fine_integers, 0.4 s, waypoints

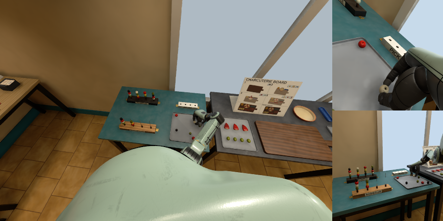R 475 -423 42, 1 13 -99, 100 -7 0, 7, tips 20 36 148, 22 72 149, 8 52 87, -13 48 77. Base. Camera 97 -25 927, 53 -19 -83, -34 -94 0
47500,-42258,4230,-22336,-20762,-1516,707,1963,3596,14824,2157,7203,14947,799,5224,8747,-1323,4832,7697,0,0,0

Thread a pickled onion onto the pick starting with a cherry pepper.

49286,-35792,9692,-22244,-20683,-1546,0,2045,4781,14552,2299,6283,14653,802,5218,8122,-1322,4881,7182,-2,2,7
